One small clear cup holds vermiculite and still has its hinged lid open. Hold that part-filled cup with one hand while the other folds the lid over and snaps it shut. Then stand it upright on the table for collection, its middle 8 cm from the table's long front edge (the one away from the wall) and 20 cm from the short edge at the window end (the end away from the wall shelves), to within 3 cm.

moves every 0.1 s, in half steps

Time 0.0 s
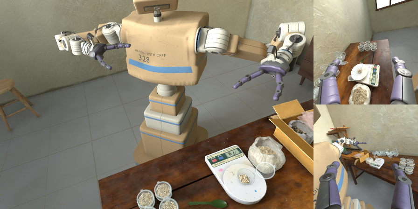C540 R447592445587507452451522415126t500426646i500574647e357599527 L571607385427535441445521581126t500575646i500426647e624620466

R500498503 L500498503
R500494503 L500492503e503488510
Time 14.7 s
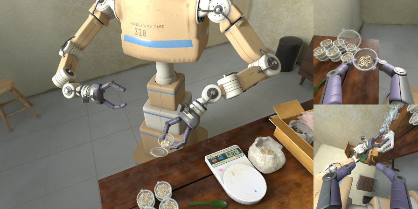C540 R451619408596504471489596475050t500467646i500533647e381598484 L492644367426552457450501587040t500527646i500471646e595609423

R498558469522498497500e541482441 L476488569502540501500
R500556470522498497500e553488438 L481488570502538501500
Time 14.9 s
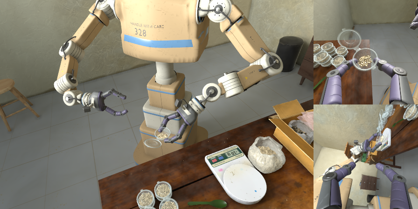C540 R451627404596504474492599485050t500467646i500533647e385596478 L489643377419552472467500594040t500527646i500471646e596607422

R500552473521498495500e564494440 L485490571499538502500
R499546477518498496500e578502445 L489490569499540502500
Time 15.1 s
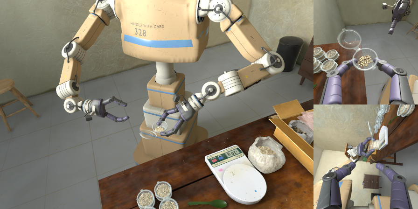C540 R451633400597504475494600493050t500467646i500533647e392595471 L487642385416551483480500598040t500527646i500471646e596606421

R497536483514500498500 L491486570500540500500
R498522489510500500500 L491486570502540501500
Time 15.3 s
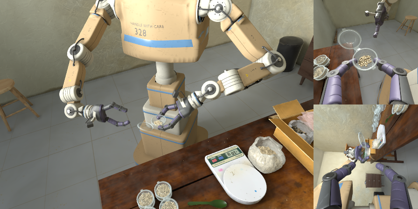C540 R450637399597505476495600498050t500467646i500533647e400596467 L486641391414551493492500600040t500527646i500471646e596605420

R500508497 L493484564502536501500
R500500503 L496486556500532500500
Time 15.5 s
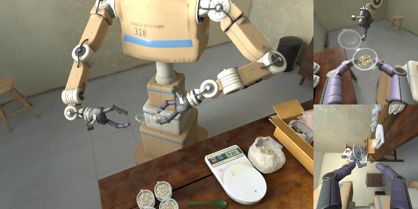C540 R450639397597505477495600501050t500467646i500533647e405597465 L486640398414551505506500600040t500527646i500471646e595604418

L495486544500526500500
L496488529500518500500
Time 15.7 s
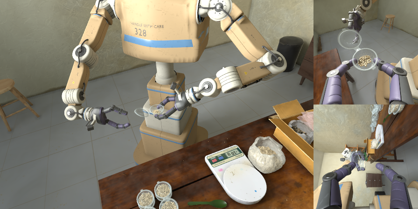C540 R450640397597505477495600501050t500467646i500533647e405597465 L485638405415551516518500598040t500527646i500471646e594603416

hold
L500496507
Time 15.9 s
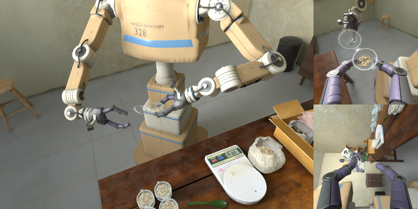C540 R450640397597505477495600501050t500467646i500533647e405597465 L485638406416551519522500598040t500527646i500471646e594603416

hold
hold
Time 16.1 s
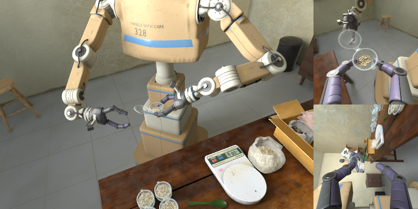C540 R450640397597505476495600501050t500467646i500533647e405597465 L485638407416551519522500598040t500527646i500471646e594603416

hold
hold
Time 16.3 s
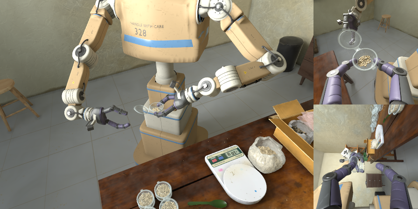C540 R450640397597505476495600501050t500467646i500533647e405597465 L485638407416551519522500598040t500527646i500471646e594603416

hold
L496498502
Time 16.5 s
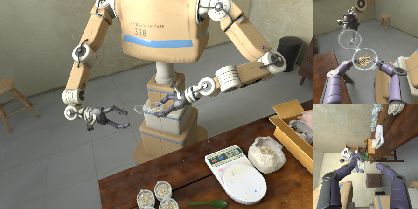C540 R450640397597505476495600501050t500467646i500533647e405597465 L485638407416551519522500598040t500527646i500471646e594603416

L495498504
hold
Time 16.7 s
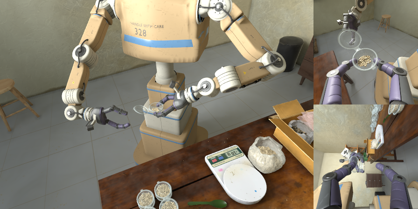C540 R450640397597505476495600501050t500467646i500533647e405597465 L484638407416551519522500598040t500527646i500471646e593603416

hold
R511496506
